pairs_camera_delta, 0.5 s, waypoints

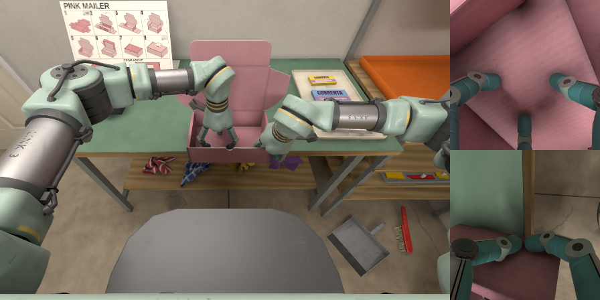R 137 -2 638, -5 29 96, -51 82 -27, 8, tips 0 -13 141, 10 3 141, -11 6 141. L -20 -30 667, 0 61 79, 5 -79 61, 62, tips 0 40 146, 34 -19 145, -33 -20 145. Base. Head 0 52. Camera 525, 0 -61 -79

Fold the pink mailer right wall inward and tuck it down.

R: position x=-2 y=-3 z=-3 rotation rx=+0.2 ry=-0.4 rz=-0.2 grip=-8 thumb thumb_x=+0 thumb_y=+15 thumb_z=-7 index index_x=-20 index_y=-1 index_z=-9 middle middle_x=+20 middle_y=-15 middle_z=-14 | L: position x=-1 y=+2 z=+1 rotation rx=-0.1 ry=-0.1 rz=+0.1 grip=+5 thumb thumb_x=+0 thumb_y=+1 thumb_z=+1 index index_x=+2 index_y=-1 index_z=+1 middle middle_x=-3 middle_y=-1 middle_z=+1 | base forward=+0 left=+0 turn_left=+0.0
